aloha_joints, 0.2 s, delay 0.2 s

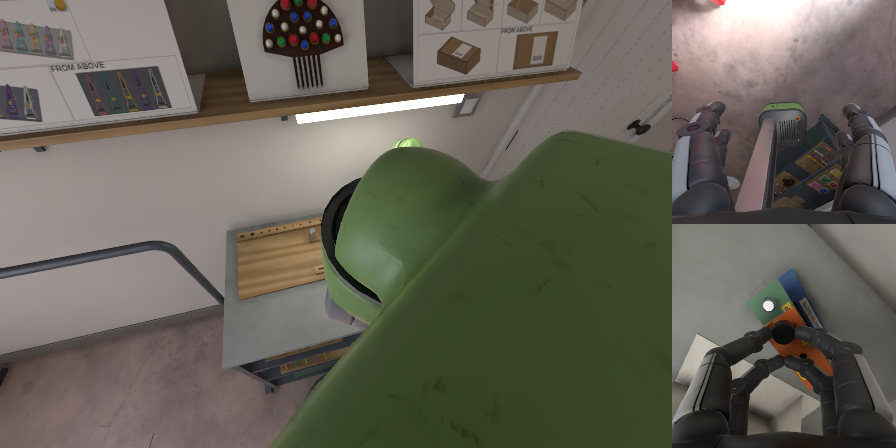R joints 77 38 6 57 136 126 157, 202 -739 955, 0 0 -100, -16 -99 0, 22, tips 18 -19 147, 18 19 147, -18 7 143, -18 -7 143. L joints 95 -28 89 55 66 -155 146, 47 569 1060, 0 0 -100, 100 -9 0, 126, tips 18 74 147, 18 -74 147, -18 -74 147, -18 74 147. Torso joints 826. Base. Head -60 52. Camera 68 -67 1666, 31 -54 -78, -87 -50 0
[1.658, -0.493, 1.550, 0.956, 1.156, -2.712, 2.551, 1.00, 0.018, 0.074, 0.147, 0.018, -0.074, 0.147, -0.018, -0.074, 0.147, -0.018, 0.074, 0.147, 1.351, 0.670, 0.103, 0.988, 2.370, 2.197, 2.747, 0.17, 0.018, -0.019, 0.147, 0.018, 0.019, 0.147, -0.018, 0.007, 0.143, -0.018, -0.007, 0.143, 0.826, 0.000, 0.000, 0.000, -1.049, 0.901]

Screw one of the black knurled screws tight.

[1.658, -0.493, 1.550, 0.956, 1.156, -2.712, 2.550, 1.00, 0.018, 0.074, 0.147, 0.018, -0.074, 0.147, -0.018, -0.074, 0.147, -0.018, 0.074, 0.147, 1.351, 0.669, 0.104, 0.989, 2.370, 2.198, 2.746, 0.27, 0.018, -0.026, 0.147, 0.018, 0.025, 0.147, -0.018, 0.020, 0.145, -0.018, -0.020, 0.146, 0.826, 0.000, 0.000, 0.000, -1.051, 0.901]
